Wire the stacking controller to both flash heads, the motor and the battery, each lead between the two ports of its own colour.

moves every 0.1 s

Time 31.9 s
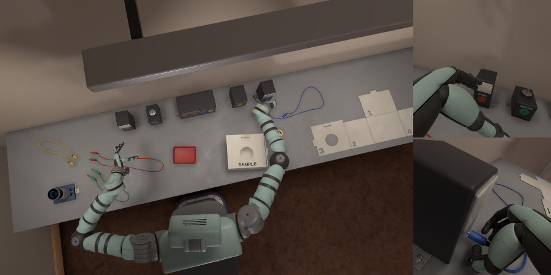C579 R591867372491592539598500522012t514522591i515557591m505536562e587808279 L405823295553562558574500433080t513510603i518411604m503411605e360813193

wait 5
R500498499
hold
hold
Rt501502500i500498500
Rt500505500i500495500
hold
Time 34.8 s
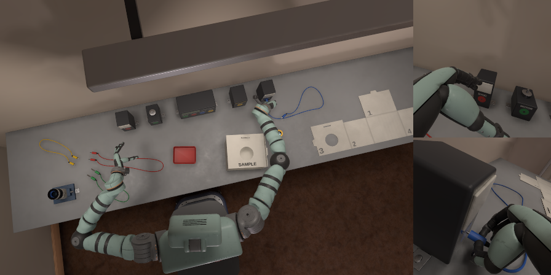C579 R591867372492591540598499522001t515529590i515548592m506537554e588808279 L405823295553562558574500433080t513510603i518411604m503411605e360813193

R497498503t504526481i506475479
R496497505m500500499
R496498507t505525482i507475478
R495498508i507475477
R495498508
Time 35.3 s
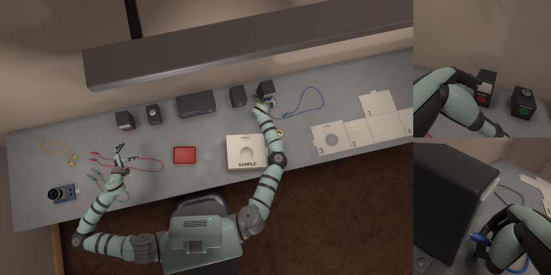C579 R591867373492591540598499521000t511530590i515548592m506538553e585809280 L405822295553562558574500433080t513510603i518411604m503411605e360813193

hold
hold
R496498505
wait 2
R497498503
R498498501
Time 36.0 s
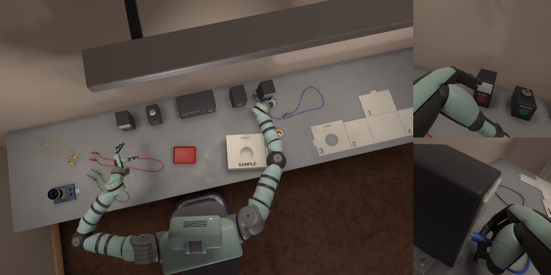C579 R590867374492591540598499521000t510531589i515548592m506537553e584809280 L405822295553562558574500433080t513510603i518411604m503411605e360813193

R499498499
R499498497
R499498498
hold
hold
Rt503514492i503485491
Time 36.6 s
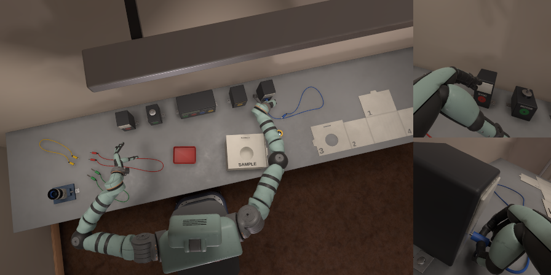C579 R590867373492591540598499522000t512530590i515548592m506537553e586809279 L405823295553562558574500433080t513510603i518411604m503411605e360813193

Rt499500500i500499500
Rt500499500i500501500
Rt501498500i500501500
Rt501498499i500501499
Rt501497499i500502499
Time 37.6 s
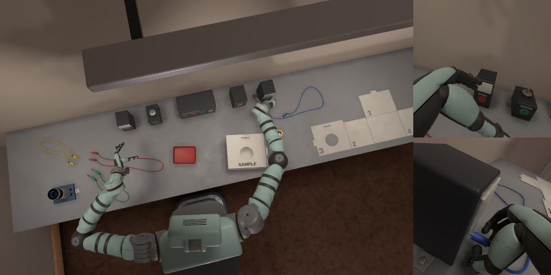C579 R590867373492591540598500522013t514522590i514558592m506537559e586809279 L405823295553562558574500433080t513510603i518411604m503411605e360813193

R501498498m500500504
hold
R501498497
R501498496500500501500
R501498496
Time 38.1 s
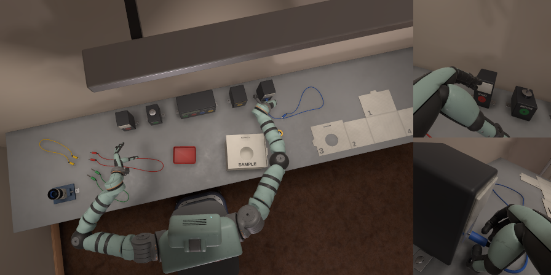C579 R591867373491591540598500522012t514522590i514557591m506537562e587809279 L405823295553562558574500433080t513510603i518411604m503411605e360813193

R500499496
R500499497
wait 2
Rt501502500i501497500
R500498499t501504500i501495500
hold
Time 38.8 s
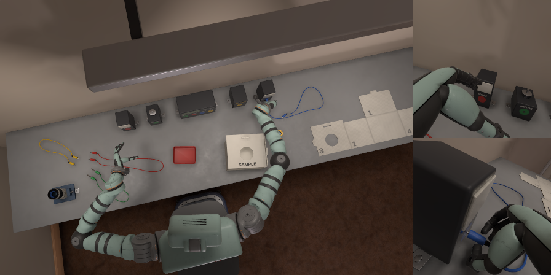C579 R591867372491591540598500522010t514523590i515555591m506537562e588808278 L405823295553562558574500433080t513510603i518411604m503411605e360813193

Rt500503500i500495500
Rt500502500i500495500
Rt500502500i500495500
Rt500502500i501495500
Rt500502500i500501500
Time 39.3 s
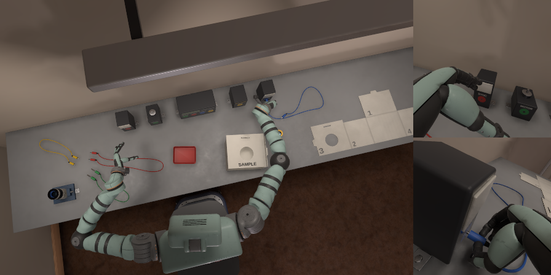C579 R591867372491591540598500522003t515527590i515549592m506537562e588808278 L405823295553562558574500433080t513510603i518411604m503411605e360813193

Rt500500499i500498499
Rt501503498i501495497m500500497
Rt501505497i502492496
hold
R500498499t500507497i501492496m500500497
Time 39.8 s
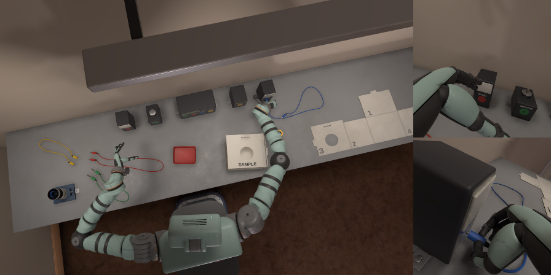C579 R591867372491591540598500522002t515528590i516548591m506537560e588808278 L405823295553562558574500433080t513510603i518411604m503411605e360813193

hold
Rm500500497
Rt501507497m500500497
hold
Rt501510496i502490495m500500498
R500498499t502518489i504483488
Rt504526482i506477480
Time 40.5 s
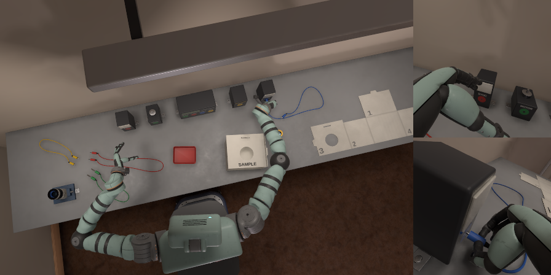C579 R591867372491591540598500522001t515528590i515547592m506537555e588808278 L405823295553562558574500433080t513510603i518411604m503411605e360813193

R498498501t504526481i506477479m500501499
R496497503t504527480i506476478
R495498505i507475478m500500499
R495498506t505526481i507475477m500500499
R495497508
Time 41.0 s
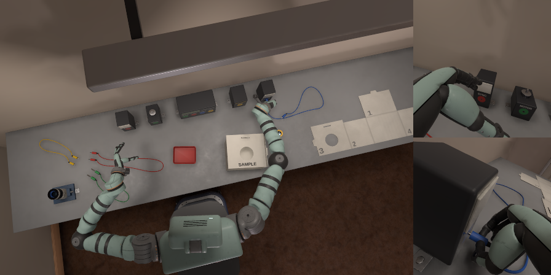C579 R591867373491591539598500521000t512530590i515548592m506538553e586809279 L405822295553562558574500433080t513510603i518411604m503411605e360813193

R495497508
R495498507
hold
hold
hold
R497498502
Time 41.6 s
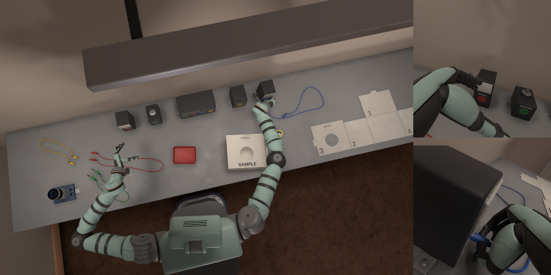C579 R590867374491591540598500521000t511530589i515548592m506538553e583810281 L405822295553562558574500433080t513510603i518411604m503411605e360813193

R498498500
R499498498e502496500
R500498497
hold
hold
Rt505520487i505479484
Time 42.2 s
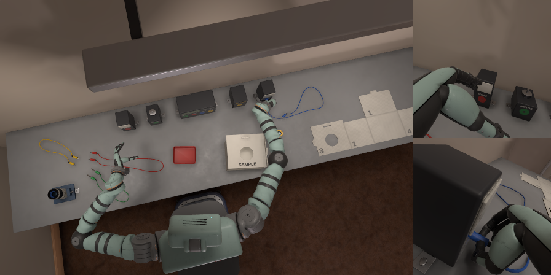C579 R590867374491591540598500522000t512530590i515548592m506538553e585808280 L405823295553562558574500433080t513510603i518411604m503411605e360813193

Rt502507497i502492496
Rt500499500i500501500
Rt500499500
R500499499t500498500i500502500
Rt500498499i499502499
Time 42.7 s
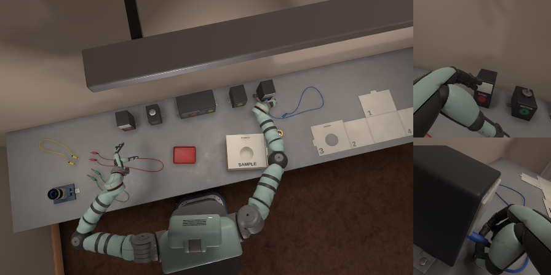C579 R590867374491591540598500522003t512528590i515550593m506538553e585808280 L405823295553562558574500433080t513510603i518411604m503411605e360813193

Rt500494500i499506499m500500501
Rt501491501i498509499m500499505
Rt501495501i499506500m500498506
Rt502499501i500502500m500499506
Rt501501500m500500505
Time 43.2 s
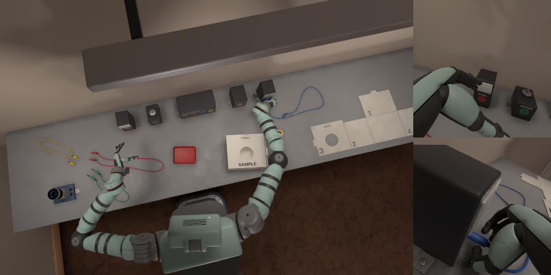C579 R590867374491591540598500522013t513521591i514557592m506536559e585808280 L405823295553562558574500433080t513510603i518411604m503411605e360813193

Rt501501500
hold
R500498497
R501498496
R501499497
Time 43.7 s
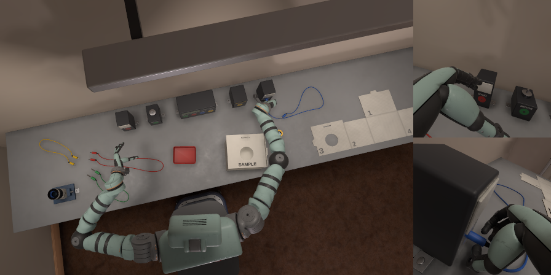C579 R591867373491591540598500522012t514522591i514557592m506537562e586808279 L405823295553562558574500433080t513510603i518411604m503411605e360813193

R501499497
hold
R500498498
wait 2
Rt500497500i500502500
hold
Rt500498500
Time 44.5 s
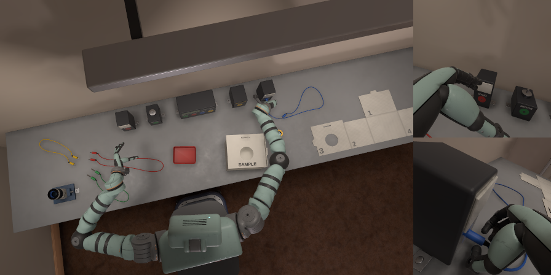C579 R591867373491591540598500522015t514520591i514558592m506537562e587808279 L405823295553562558574500433080t513510603i518411604m503411605e360813193

hold
hold
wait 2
R500495497
R501491494
R502487489
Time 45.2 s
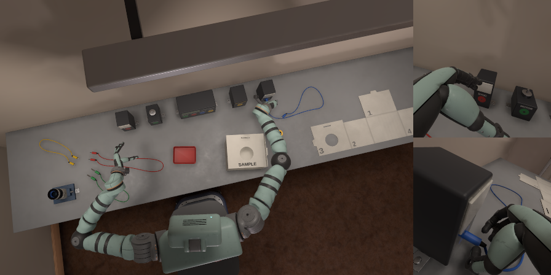C579 R591865371491591540598500522015t514520591i514559592m506537562e589807278 L405823295553562558574500433080t513510603i518411604m503411605e360813193

R503483484
R503481479500499500500
R503481475500496500500
R501485477500493501500
R497490482500490501500
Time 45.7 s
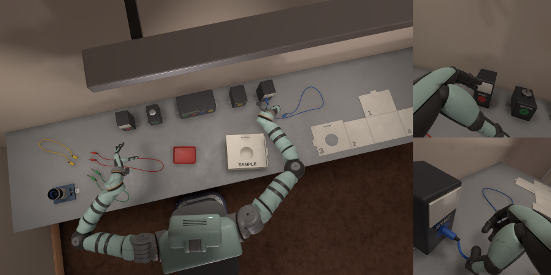C579 R592857360488591540596500529015t514520591i514559592m506537562e601799269 L405823295553562558574500433080t513510603i518411604m503411605e360813193

R493494488500486501500
R491497493500482501500
R489498495500481502500
R489498496500482502500
R489498496500482502500
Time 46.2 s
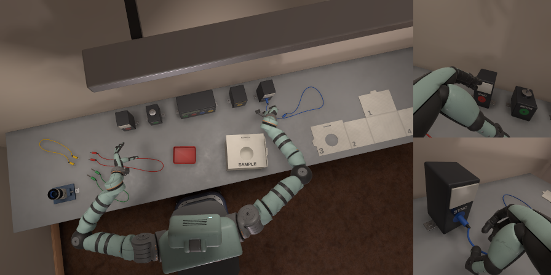C579 R586856357475591534583502556015t514520591i514559592m506537562e607796263 L405823295553562558574500433080t513510603i518411604m503411605e360813193

R489498496500481502500
R489498496501481502500
R489498496501481501500e502496498
R489498496500481501500
R489499496500482502500
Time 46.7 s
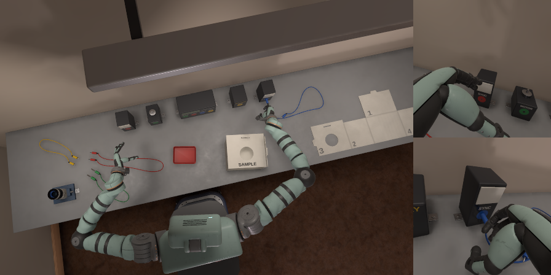C579 R579856355461590521554504584015t514520591i514559592m506537562e610793260 L405823295553562558574500433080t513510603i518411604m503411605e360813193

R489498496501482502500
R488498496501481501500
R488499496500481501500
R488499496500481502500
R488498496501481502500
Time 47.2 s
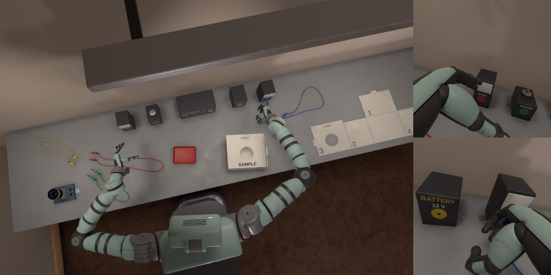C579 R572856353453588507521504598015t514520591i514559592m506537562e610794259 L405823295553562558574500433080t513510603i518411604m503411605e360813193

R488498496501481501500
R488499496500481501500
R488499496500481501500
R487498497501481502500
R487498496500481502500
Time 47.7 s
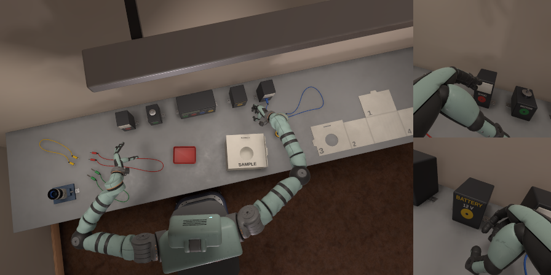C579 R565856351451587490485503599015t514520591i514559592m506537562e608802262 L405823295553562558574500433080t513510603i518411604m503411605e360813193

R487499496500482501500
R487499496501482501500
R487498496501481501500
R487498496500481501500
R487498497500482501500
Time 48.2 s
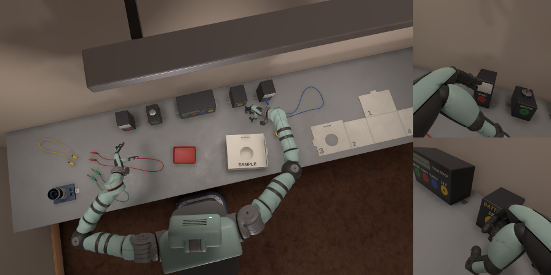C579 R558856349456586473451502587015t514520591i514559592m506537562e601809268 L405823295553562558574500433080t513510603i518411604m503411605e360813193

R487498497500482501500
R488498496501483501500e476512517
R489498496501485501500e476512515
R492499496500488501500e478507514
R494499497500491501500e482503511
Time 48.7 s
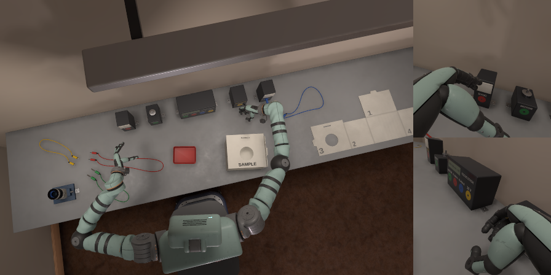C579 R553856347463585463430500571015t514520591i514559592m506537562e589813276 L405823295553562558574500433080t513510603i518411604m503411605e360813193

R496498498e490502507
hold
hold
R501498498500500500500
hold
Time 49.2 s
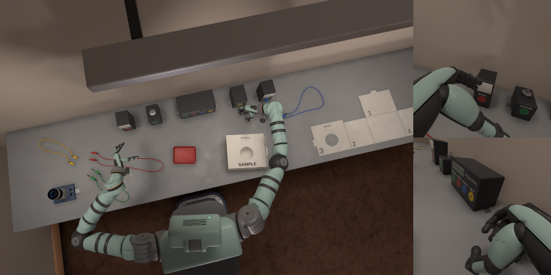C579 R553856347464585462427500568015t514520591i514559592m506537562e588814277 L405823295553562558574500433080t513510603i518411604m503411605e360813193

hold
B500494500
B500483500
B500472500
R506501500 B500462500
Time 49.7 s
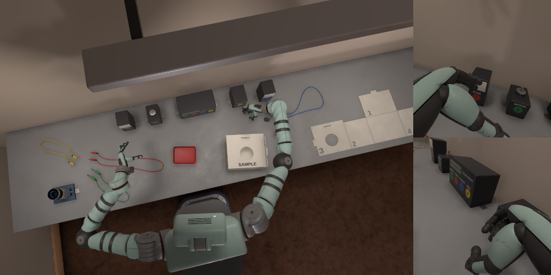C579 R558855348464585462427500568015t514520591i514559592m506537562e594814279 L410823296553561558574500433080t513510603i518411604m503411605e366813194

B499452501
B499445501
B499440500
B500437500
B500436501
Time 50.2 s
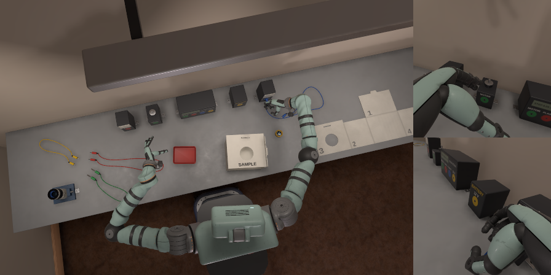C579 R592856356464585462427500568015t514520591i514559592m506537562e624814285 L445823304553562559574500433080t513510603i518411604m503411605e397813200

B499438501
B499442500
B500448500
B500456500
B500465500
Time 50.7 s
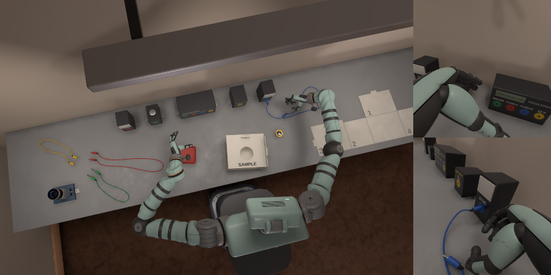C579 R621856363464585461427500568015t514520591i514559592m506537562e654814292 L474822310552562558574500433080t513510603i518411604m503411605e426813207

B500475501
B500487501
hold
hold
hold
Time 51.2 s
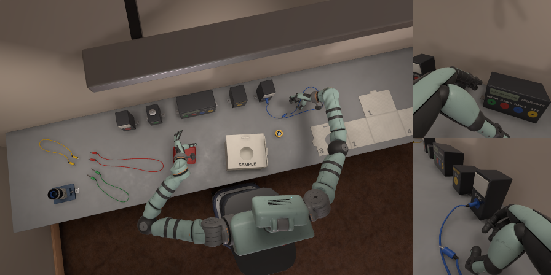C579 R625856364464585461426500568015t514520591i514559592m506537562e661814294 L477823311553562559575500433080t513510603i518411604m503411605e433813208

hold
hold
hold
hold
hold
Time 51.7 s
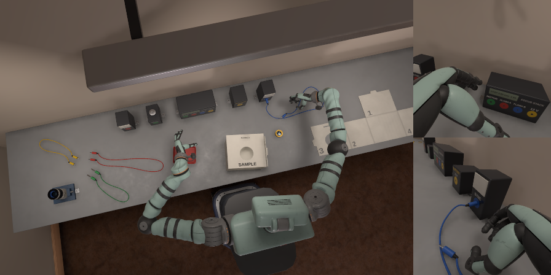C579 R625856364464585461427500568015t514520591i514559592m506537562e660814294 L478823311552562559575500433080t513510603i518411604m503411605e433813208

R497503495500501500500
R494510492500502500500
R492516490500504500500
R491521488500505500500
R490523486500505500500
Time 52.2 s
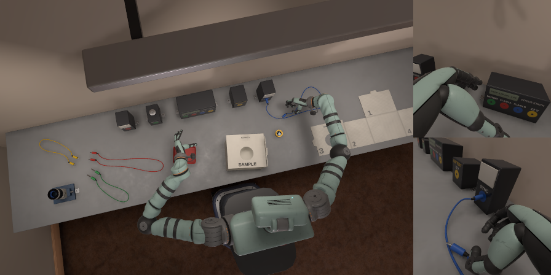C579 R621865359462585463431500572015t514520591i514559592m506537562e665819289 L478823311552562559575500433080t513510603i518411604m503411605e433813208

R489522486500505500500
R491518489500504500500
R494513492500503501500
R497506495500502501500
R499500498
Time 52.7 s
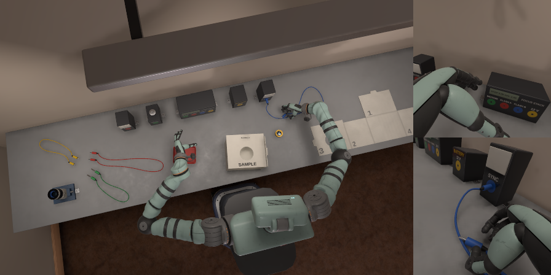C579 R617873355459585466435500576015t514520591i514559592m506537562e669824284 L478823311552562559575500433080t513510603i518411604m503411605e433813208

hold
hold
R499503498t500505500i500495500
R499507498
R499508498i500495500
R499506498500499500500i501495500
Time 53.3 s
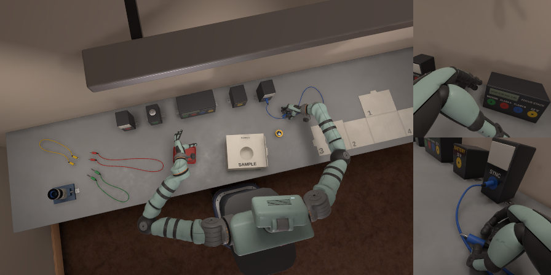C579 R617876355459585466435500576009t514524591i514554592m506537562e668825284 L478823311552562559575500433080t513510603i518411604m503411605e433813208

R500503499i501495500
Rt501502500i501495500
Rt500503500i501495500
R499500499t500504500i501495500
Ri500495500
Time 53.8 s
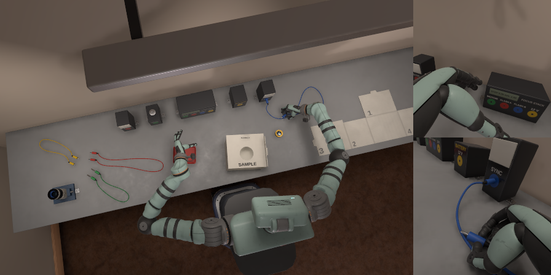C579 R617877355460585465435500576004t515526591i516548592m506537562e667826284 L478823311552562559575500433080t513510603i518411604m503411605e433813208

Rt500501499i500498499
Rt500507497i501493496m500500499
R500494498t501516491i503485489m500500497
R500488498501502500500t503525484i505478481
R500481499501505500500t504527481i506476478m500500497
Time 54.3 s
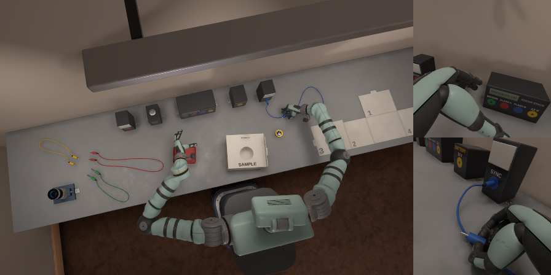C579 R617875355459585466436500577001t514527590i516546592m506537560e669825284 L478823311552562559575500433080t513510603i518411604m503411605e433813208

R501475498500507500500t504524484i505478481m500500497
R501471498500511500500t503520488i505481485
R501469498500514500500t502516491i503484489m500500497e519476491
R503467498500516500500t502519489i504482486
R505465498500518500500t503521486i505480483m500500498
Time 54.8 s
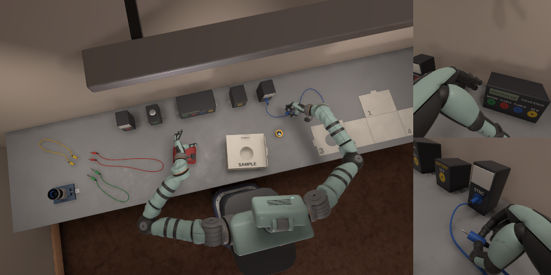C579 R617861355454585475452500588001t515528590i516546592m506537556e679813279 L478823311552562559575500433080t513510603i518411604m503411605e433813208

R507467499500518500500t503523484i505478481m500500498
R510472499499518500500t504525482i506476478
R513478500499518499500t504526480i506475476m500501498
R516484500499517499500
R518490501500517499500
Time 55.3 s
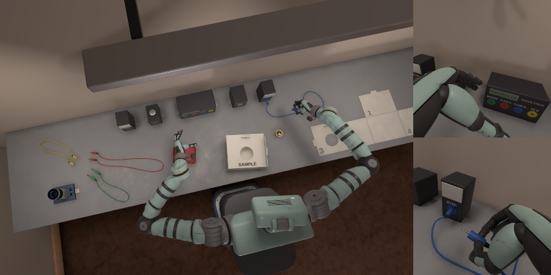C579 R623847356450586491485501599001t515528590i516546592m506537553e686798272 L478823311552562559575500433080t513510603i518411604m503411605e433813208

R520493501500518499500t504525482i506476478
R520495501499518499500t503521486i505479483m500501499
R520495501500518499500t502517489i504482486m500501498
R520495501500518499500t502513492i503485490
R520494501499518499500t502513493i503486491m499500500
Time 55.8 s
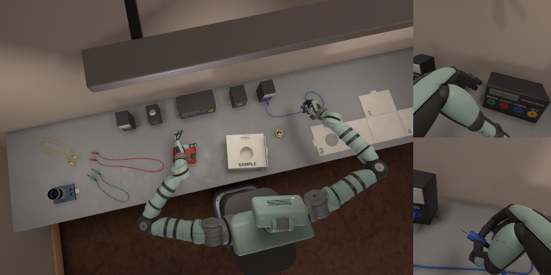C579 R635844357452587510522502597002t515528590i516546592m506539551e688790267 L478823311552562559575500433080t513510603i518411604m503411605e433813208

R520495501499519499500m500499501
R520495501500519499500
R520495501500518499500
R520495501500518498500
R520495501499518498500
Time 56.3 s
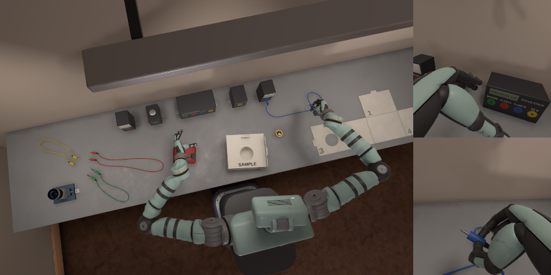C579 R646842359460588525555501584002t515527591i516546592m506538552e689788265 L478823311552562559575500433080t513510603i518411604m503411605e433813208

R519495501499518499500t502517490i504484488
R519495501500518499500t502519489i504482486
R519494501500518499500t503522486i505480483m500500501
R519494501500518498500t502519489i504482486
R519495501500518498500
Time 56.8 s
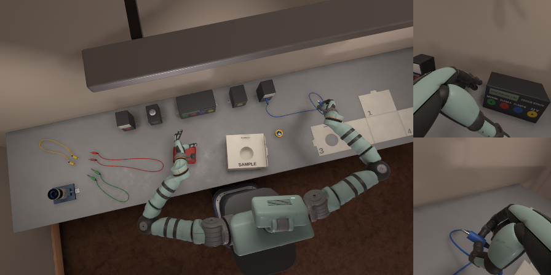C579 R657840361470589535578501563001t515528590i516546592m506538552e689788267 L478823311552562559575500433080t513510603i518411604m503411605e433813208

R518496501499517499500
R516496501499515499500t503521486i505480483
R512496501500512499500t503518489i504483486m500500499
R508496500500508499500t502514492i503486490
R504498499500504499500t502513493
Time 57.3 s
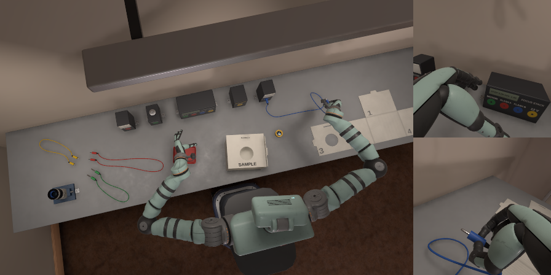C579 R666838362483590541593500538001t514528590i516546592m506538552e687789269 L478823311552562559575500433080t513510603i518411604m503411605e433813208

hold
R500498499
hold
hold
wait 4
B500501500
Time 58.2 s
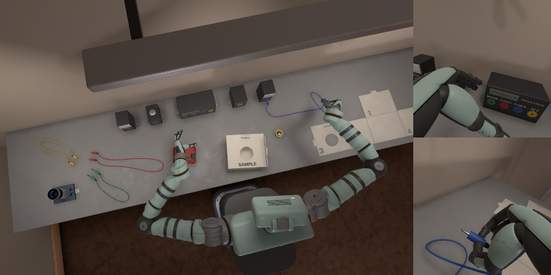C579 R666838362484590541593499537002t515527590i516546592m506538552e687790270 L478823311552562559575500433080t513510603i518411604m503411605e433813208

B500505500
R500498499 B500511500
B500517500
B501524500
B501530500
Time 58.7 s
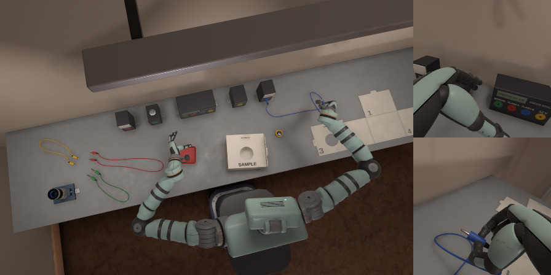C579 R660838360484590541593500537002t515527590i516546592m506538552e680790268 L471822310552562559575500433080t513510603i518411604m503411605e426813207

B501536500
B500541500
B500546500
B501551500
B501556500
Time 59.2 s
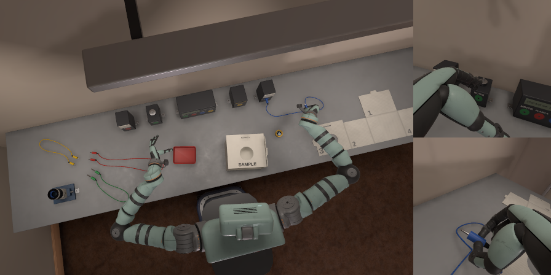C579 R636838355484590541593500537002t515527590i516546592m506538552e656790263 L448822304552562559575500433080t513510603i518411604m503411605e402813202

B501559500
B501562500
B501566500
B501568500
B502569500
